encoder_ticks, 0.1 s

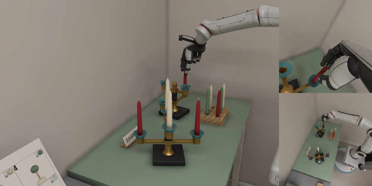R joints 15 16 89 -42 47 47, 726 -224 237, 17 3 -98, 59 -80 8, 28, tips 21 42 176, 34 91 178, 9 92 178, -14 57 86, -31 56 80. Torso joints 368. Base. Camera 112 1088 627, 55 -76 -34, -82 -58 -3
2213,2230,3058,1568,2581,2578,28,21,42,176,34,91,178,9,92,178,-14,57,86,-31,56,80,368,0,0,2048

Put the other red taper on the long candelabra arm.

2215,2224,3048,1574,2597,2558,28,21,41,176,34,91,178,9,91,178,-14,57,92,-30,56,84,368,0,0,2048
